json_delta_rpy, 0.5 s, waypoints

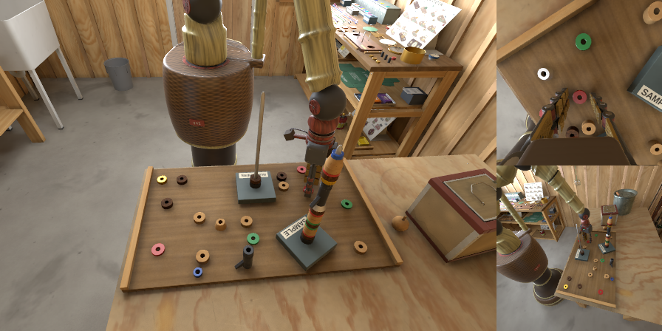R 456 444 39, 0 6 -100, 99 -17 -1, 46. Camera 1018 332 622, -72 -10 -69, -18 98 4

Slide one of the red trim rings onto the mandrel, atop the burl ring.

{"arm": {"position": {"x": -0.3, "y": 0.2, "z": -8.1}, "rotation": {"roll": 0.5, "pitch": -0.4, "yaw": 0.0}, "grip": 0.20}}
